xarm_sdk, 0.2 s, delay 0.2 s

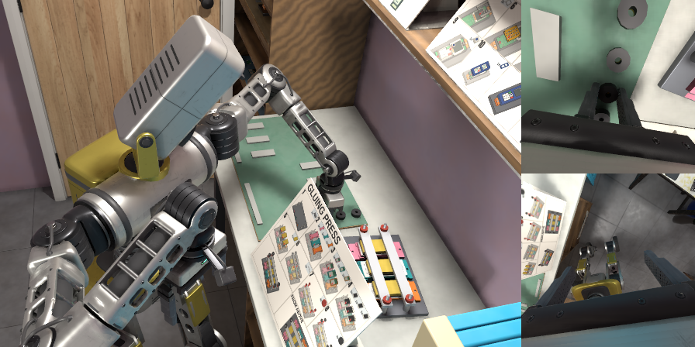R 307 -150 419, 0 0 -100, 0 -100 0, 110. L 220 515 23, 0 0 -100, 78 -63 0, 29. Base. Camera 710 -574 1211, -42 62 -66, 80 60 5
right.set_servo_cartesian([307.0, -149.5, 418.8, 180.0, 0.0, 0.0])
right.set_gripper_position(850)
left.set_servo_cartesian([220.4, 515.0, 22.7, 179.9, 0.1, 51.1])
left.set_gripper_position(223)
base.move(0.0, 0.0, 0.0)

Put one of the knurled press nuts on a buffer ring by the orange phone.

left.set_servo_cartesian([223.3, 513.5, 61.9, 179.9, 0.1, 51.0])
left.set_gripper_position(145)
